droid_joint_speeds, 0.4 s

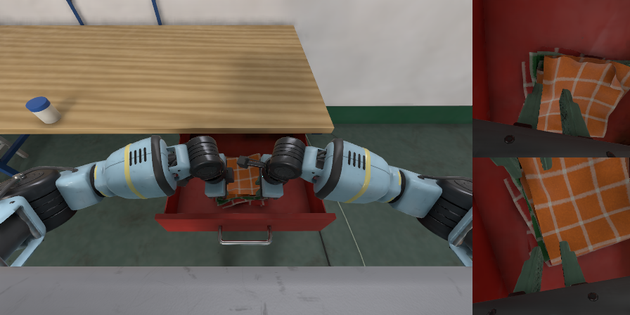R joints 82 30 -78 105 54 -78 -18, 466 -72 725, 14 19 -97, 99 -1 14, 24. L joints 84 24 -81 101 54 -79 -15, 467 36 725, 13 -17 -98, 99 1 13, 24. Torso joints 384. Base. Head 0 55. Camera 195 0 1276, 57 0 -82, 0 -100 0

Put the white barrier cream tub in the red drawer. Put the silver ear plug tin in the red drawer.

[0.11, -0.02, 0.09, 0.01, 0.31, -0.20, -0.05, 0.78, 0.09, -0.01, 0.11, 0.01, 0.30, -0.18, -0.05, 0.78, 0.000, 0.000, 0.000, 0.000, 0.00, 0.00]
